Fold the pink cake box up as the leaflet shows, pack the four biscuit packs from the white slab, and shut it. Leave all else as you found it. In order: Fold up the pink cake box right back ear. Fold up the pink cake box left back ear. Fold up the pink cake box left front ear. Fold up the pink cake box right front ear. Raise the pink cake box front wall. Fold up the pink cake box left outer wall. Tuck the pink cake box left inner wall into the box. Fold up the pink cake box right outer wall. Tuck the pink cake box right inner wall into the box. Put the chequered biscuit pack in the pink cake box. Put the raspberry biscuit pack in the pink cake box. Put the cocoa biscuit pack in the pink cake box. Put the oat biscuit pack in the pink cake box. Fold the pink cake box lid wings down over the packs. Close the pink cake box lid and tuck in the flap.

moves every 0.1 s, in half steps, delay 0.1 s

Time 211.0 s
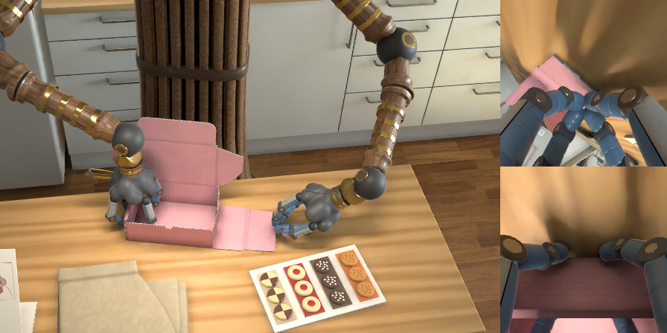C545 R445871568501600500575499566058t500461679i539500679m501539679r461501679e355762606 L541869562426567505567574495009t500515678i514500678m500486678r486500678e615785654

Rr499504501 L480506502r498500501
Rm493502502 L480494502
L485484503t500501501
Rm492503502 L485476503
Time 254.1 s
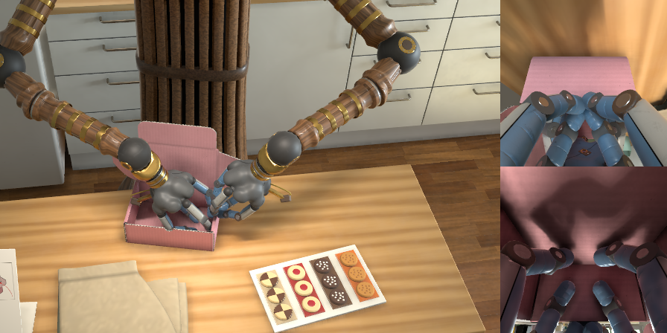C545 R488867562557582495563459566043t500470679i530500679m498532680r469502679e360786617 L501852561446584504554538425004t500511679i508498676m496488680r487501680e612771630

Rm501500500r501499500 Lt500490495i490502496m502515492r515501492
Rm500499500 Lt500489495i489502495m502516492r517500491
Lt500488494i488502494m502517491r518500490
R496500502 L497498501i487502493m503518490r519500490
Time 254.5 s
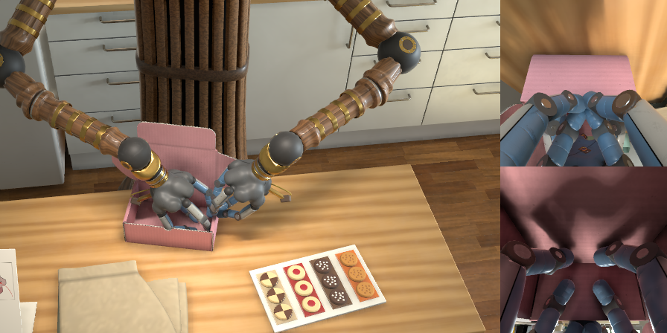C545 R489867562557582495563460566041t500470679i530500679m500531679r470500679e360786617 L501852561445584504554538425002t500511680i507499677m496489681r487501681e612771631

R485492503501502510500 L496492500500502500500t500491495i491502495m503514492r515500492
R469478501501502522500m501499500 L498484499t500496497i498502498m502506495r507499496
R465464501501502522500 L526462492500498496500t500506499i509502501m502495498r495499498
R470454504501500514500 L555442485501494489500t500510500i515501501m503487500r488499500e525448496
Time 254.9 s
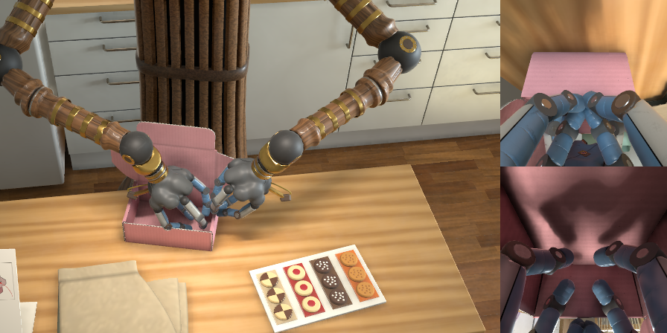C545 R483863562548588496569466565040t500470679i530500679m500530679r470500679e359780613 L503848560447584504554538425005t500513679i509499678m498487680r488501680e613769630

R472450505501500510500 L557450477504482489500t500515500i519501501m502483500r484499499e522448494
R469448505501500510500 L539474472508470491500t500517500i520500501m501481500r481499500
R460436505501498510500e477450484 L524492470509466492500t500518500i520500501m500482500r481500500
R450422506502498508500t500502500i498500500m500497500r503500500e464442491 L517498470509466492500t500519500i519500501m500482500r481500501
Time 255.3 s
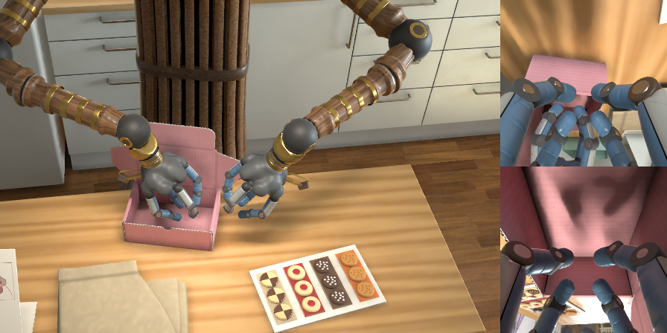C545 R476851563541591496571471565040t500470679i530500679m500530679r470500679e354770611 L513841554453588499570537439044t500532679i531500679m500468679r469500679e617760630

R432424510502500501500t500505500i495500500m500494500r505500500e443456516 L515502469508464491500t500519500i519500500m500481500r481500500
R418438515501500491500i495500500m500494499r506500500e422476548 L514502471507464492500t500518500i519500500m500481500r481500500
R406456520500498484500t500505500i495500500m500493499r506500500e408496576 L513502473508464493500t500513500i514500500m500486500r486500500
R399468523499498478500t500505500i495500500m500494500r506500500e407510599 L514500471509464492500
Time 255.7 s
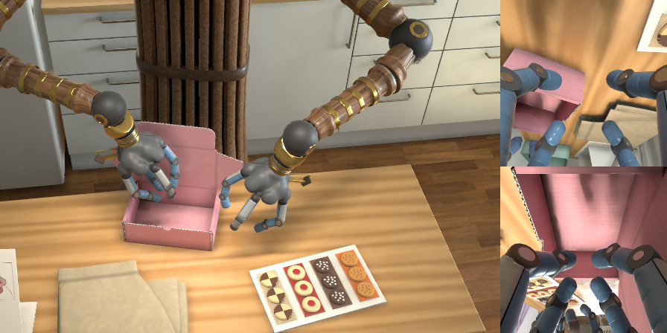C545 R460837566545589495569468565029t500475679i525500679m500524679r475500679e337764620 L517842547459591493586536463088t500554679i553500679m500447679r447500679e616758627

R399474523499500474500t500505500i495500500m500495500r506500500e413518612 L514502471509464492500
R398474522499500474500t500505500i494500500m500495500r506500500 L515502469507466492500
R399476523499500474500t500505500i494500499m500494499r506500499 L515504469507466492500
R399476523499500474500t500505500i494500500m500494500r506500499 L517502470507464492500
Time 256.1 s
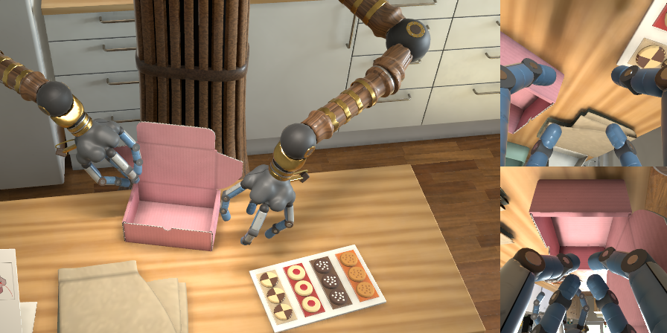C545 R438831570561579494562457565017t500482679i519500679m500518679r482500679e320768647 L521843539467594489594532490094t500557679i556500679m500444679r444500679e614757623

R400474521501498475500t500505500i494500500m500495500r506500500 L516502472509464492500
R403474521500498477500t500505500i495500500m500495500r505500500e475520596 L516502472509464492500e478490469
R418480518499500481500t500505500i494500500m500494500r505500500e485516574 L515504469508466493500e478490469
R442486513499500486500t500505500i494500500m500494500r506500500e495516550 L515504469507466492500
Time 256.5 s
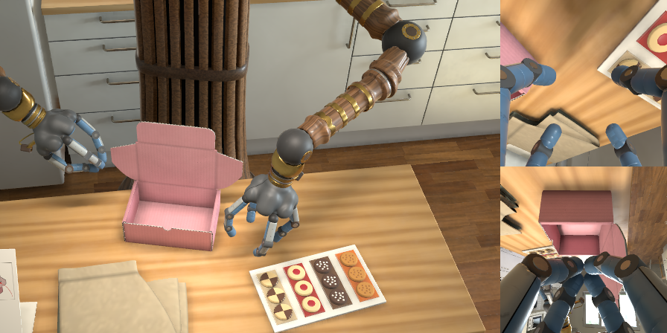C545 R418825575574567492554448566006t500487679i514500680m500512680r487500680e313773670 L525843533475596488595527519094t500557679i556500679m500444679r444500679e610755618

R470494508501498491500t500506499i494500499m500493499r507500499e500510521 L517502470507464492500
Rt500505499m500495498r505500498 L518502469509464492500
Rt500506497i491500495m500490495r509500495 L518504469508464493500
R502498501t500506497i490500495r509500495 L517504470508464493500
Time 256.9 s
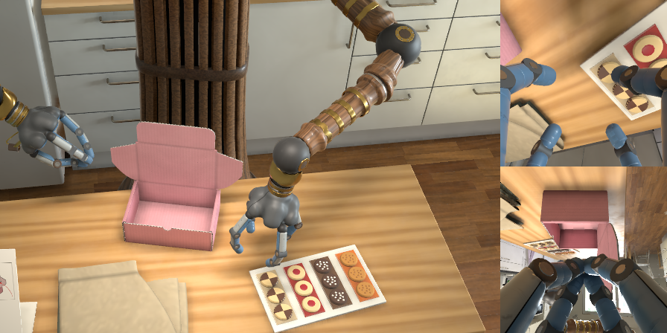C545 R414824575576564493552446566002t500489680i512500681m500511681r489500681e313774673 L528844525484598489587519546094t500557679i556500679m500444679r444500679e605754612

L516502472508466491500
L517500470508466491500
L517500470508464493500e464492466
Ri492500496 L515502469508464493500e462492466
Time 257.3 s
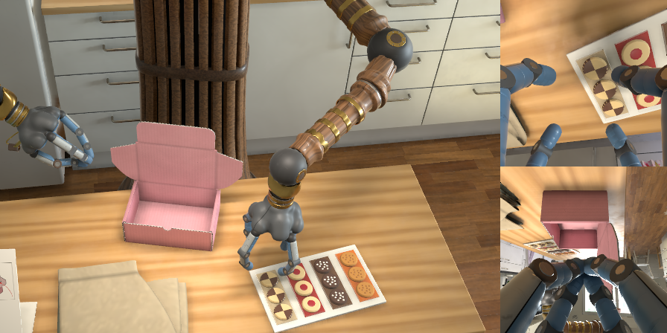C545 R414824575576564493552446566002t500489680i512500681m500511681r489500681e313774673 L532845518492599493572511569094t500557679i556500679m500444679r444500679e599753606

Rt500505497 L518504469508466491500e457496466
Ri492499496 L518510469507466492500e456500468
L516526472507466492500
Rm501492496 L514544476507470492500
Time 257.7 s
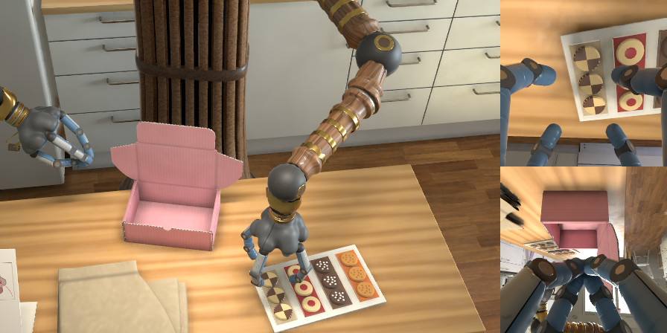C545 R414824575576564493552446566002t500489680i512500681m500511681r489500681e313774673 L536849511499600498551502586094t500557679i557500679m500444679r444500679e590753600

Rr508499496 L509554484505482496500
Rt500505497 L505552496
L502532504
hold
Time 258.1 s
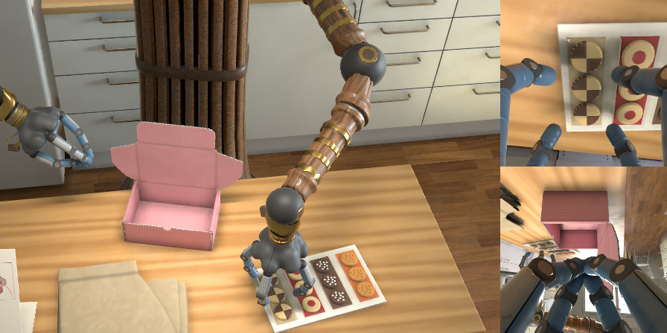C545 R414824575576564493552446566002t500489680i512499681m500510681r489500681e313774673 L537859509500600501544499590094t500557679i557500679m500444679r444500679e584758598

Rt500505497 L501498503
Ri493500496r507500496 L501498503498500499500
hold
Rt500505497i493499496
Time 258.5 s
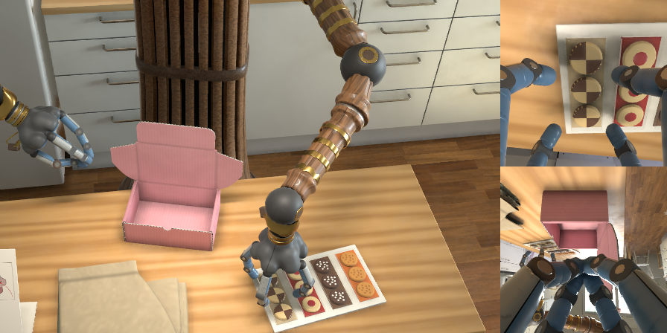C545 R414824575576564493552446566002t500488680i512499680m500510681r489500681e313774673 L537859509501600500544500590094t500557679i557500679m500444679r444500679e584759598

hold
Rm500493496
Rr507501496
R502498504 L504498505
Rt500504497m501494496
Rr506500496
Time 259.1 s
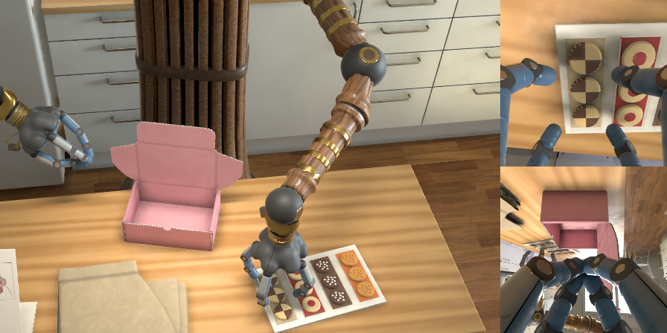C545 R414824575576564493552446566003t500488680i512499680m500510680r489500680e313774673 L538859510501600500544500590094t500557679i557500679m500444679r444500679e585758599

hold
Ri494500496
L501504503
L501526505500498500500e484510496
L500546507500496500500e479520497
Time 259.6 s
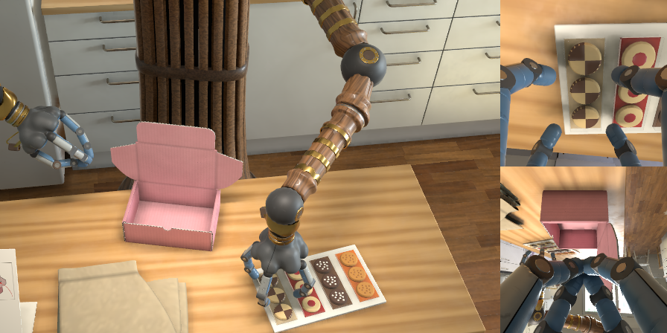C545 R414824575576564493552446566003t500488679i512499680m501510680r489499680e313774673 L538862510501600500544499590094t500557679i557500679m500444679r444500679e584759598

L500548504e476526498
L501538503e477522496
L502520504
Lt500499500i499500500m500501500r501500500
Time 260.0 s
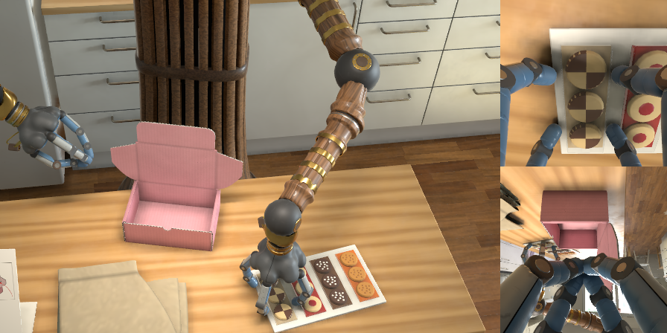C545 R414824575576564493552446566003t500488679i512499680m501510680r489499680e313774673 L537869510501600500543500590093t500557679i556500679m500444679r444500679e581763599

Lt500493500i494500500m500506500r507500500
Rt500504498 Lt500488500i488500500m500511500r512500500
Ri494499497m500495497r505501497 Lt500497499i495500499m500505499r505500499
Lt500493497i488500497m500511497r512500497
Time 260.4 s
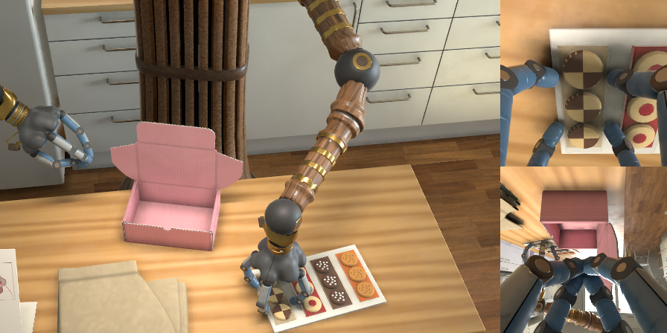C545 R414824576576564493552446566003t500488679i512499680m501510680r489499680e313774673 L537869510500600500543500590081t500550679i551500679m500449679r450500679e581763599

Lt500489496i483500495m500517495r517500495
Li483500495m500517495r517499494
Rt500503498 L501498503i485502496m498515496r515498495
Ri495500497 L501490503t500490497
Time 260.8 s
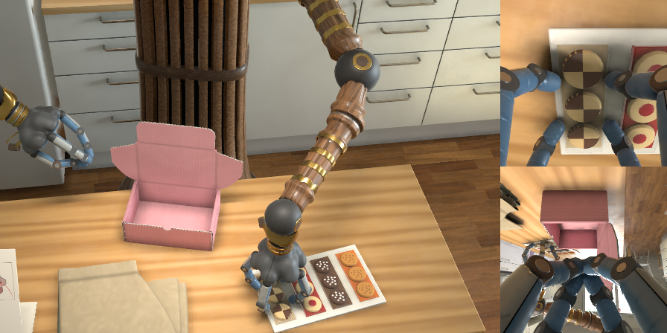C545 R414824575576564493552446566003t500488679i512499680m500510680r489500680e313774673 L538869510501600500543500590075t500548678i548498677m502453678r453502678e581763599

Rr505500497 L501468503i485504496r513496496
Rm500495497 L503442502m496514496
Rt500499499i500500499m500500499r500500499 L500420504500502500500
Rt500501500i498500500r501500500 L495408509500508500500e520454493
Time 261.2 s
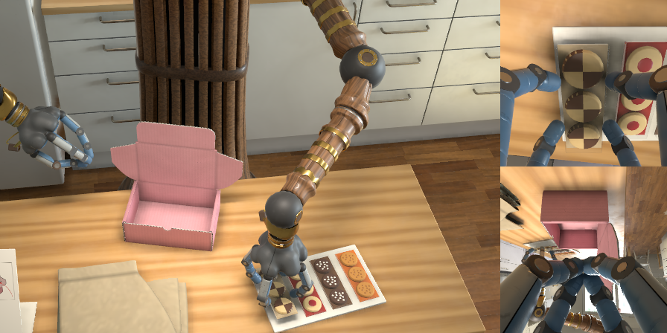C545 R414824575576564493552446566004t500487679i512499679m500511679r488499679e313774673 L537858511501600500543500590075t500548678i548498678m502453678r453502678e586758599

L489422515500518500500i485506496r513495496e517456494
Rt500501500m500498500 L481452521502528501500e506474494
Rt500502499r503500499 L476478526502534501500e503488499
Rt500503499i497499498 L475490527502536501500i485506495m495514496
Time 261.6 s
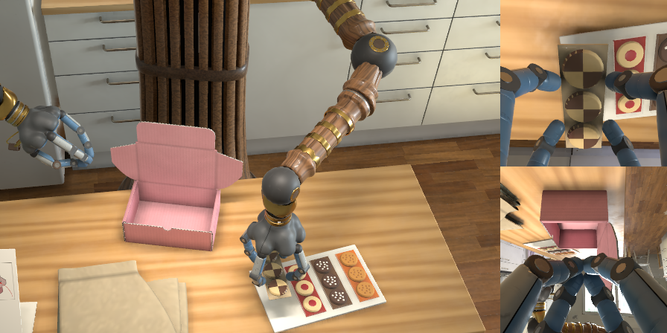C545 R414824575576564493552446566005t500487679i512499681m500512680r488499680e313774673 L534847514501600499560500580075t500548678i548499678m502453678r453502678e590751599

Rm501498499 L474496529502536501500
Rm501498499 L475496527500536500500
Rt500503499 L475498527500536500500i485507495m494514495r513494496
Rm501497499 L475498527502536501500
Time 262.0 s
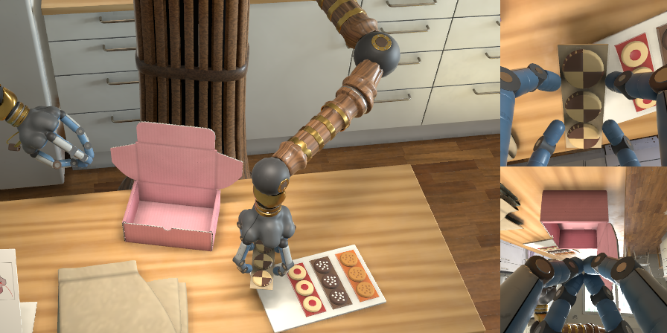C545 R414824575576564493552446566004t500488680i513499680m501511680r488500680e313774673 L528846520501600499580500561075t500548678i548499678m502453678r453502678e591751600

Rt500502499i498499499m501499499r500500499 L477498528502536501500e496494495
Rt500502497i495499496m501495496r505499496 L477498528500536500500i485508495m493514496r513493496e495490493
L475498527500536500500
L475498527502536501500
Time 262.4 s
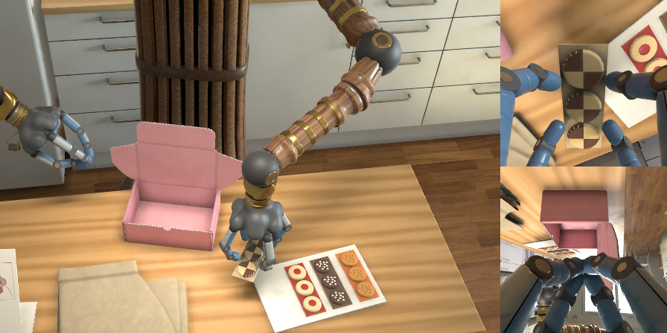C545 R414824575576564493552446566003t500487678i512498679m501510679r488499679e313774673 L522846526501600499593500536075t500548678i548499678m501453678r453501678e592749600

L477498528502536501500
L477498528500536500500i485509495r513492496
L477498528500536500500e494494494
L475496527500536500500e492492493
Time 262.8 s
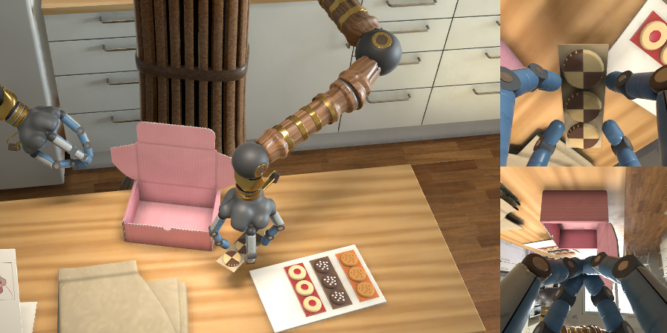C545 R414824575576564493552446566003t500487678i512498679m501510678r489499679e313774673 L517846531501600500600499509076t500548678i548499678m501453678r453501678e592748599

L473496526500536500500i485510495m492514495e492494493
L472498528502534501500e491496492
L470500531502536501500
L469498530500536500500
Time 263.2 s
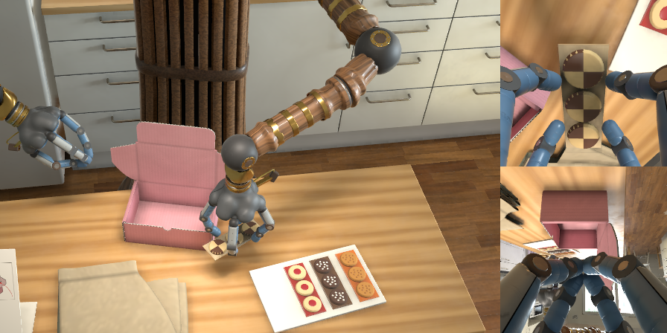C545 R414824575576564493552446566003t500487678i512498679m501510678r489499679e313774673 L510846537500600500598500481076t500548678i548500678m501453678r453501678e590747598

L460498534499536502500t500491497m491514495r513492496
L452498539499536502500
L438500548500534500500e468496479
L422500552500534500500e454494471
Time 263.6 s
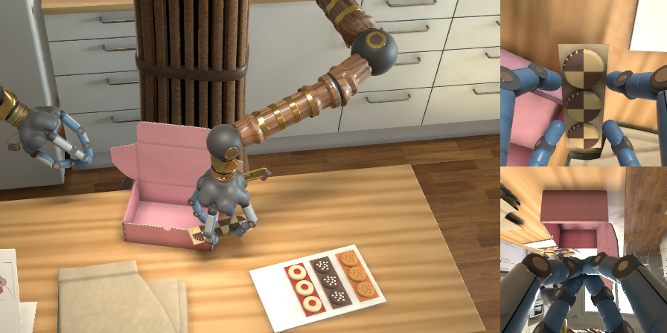C545 R414824575576564493552446566003t500487678i512498679m501510678r489499679e313774673 L499846546500600499589500455076t500548678i548500678m501453678r453501678e587746596

L414498554500534500500
L412500558502534501500t500490497m490514496r514491496
Ri496499498 L412502560502536501500
Rt500502499 L415504560500534500500e437506473
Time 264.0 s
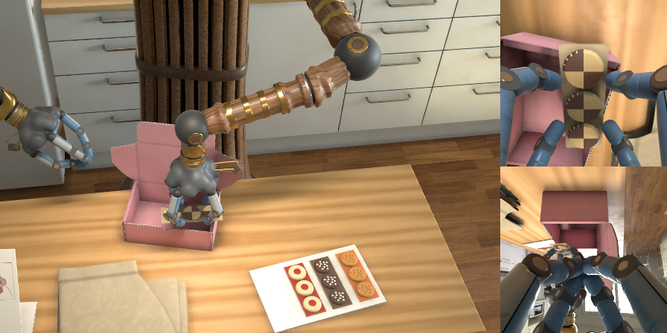C545 R414824575576564493552446566004t500487678i512498679m501510678r489499679e313774673 L480847558500600500574500433076t500548678i548500678m501453678r453501678e575747590

Rm500497498 L435512548500526500500e445508480
L464526530501516503500e466518492
L486526517501506503500
hold
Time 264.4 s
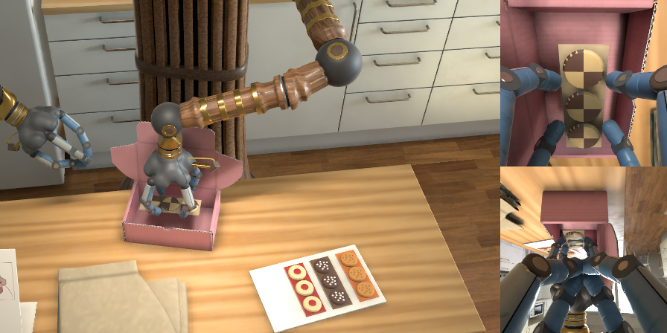C545 R414824575576564493552446566004t500487678i512498679m501510678r489499679e313774673 L469851565500600500564500423076t500548678i548500678m501453678r453501678e567750587

hold
Lm489514495r514490495
hold
hold
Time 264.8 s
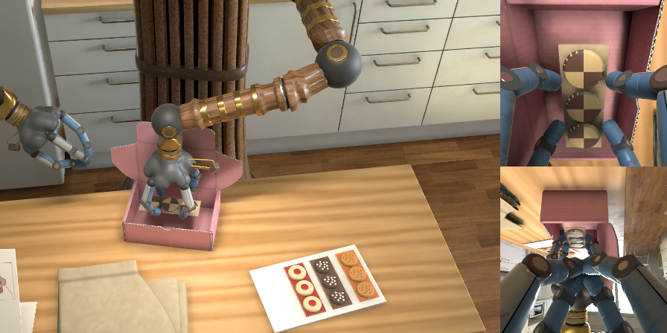C545 R414824575576564493552446566004t500487678i512498679m501510678r489499679e313774673 L470851565500600500564500424076t500548678i548500678m501453678r453501678e567750587

hold
hold
hold
Rm501496498
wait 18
Ri496500497
hold
Ri496500498
Ri496500498
hold
hold
hold
hold
hold
hold
hold
hold
hold
hold
hold
hold
hold
hold
hold
L501530503
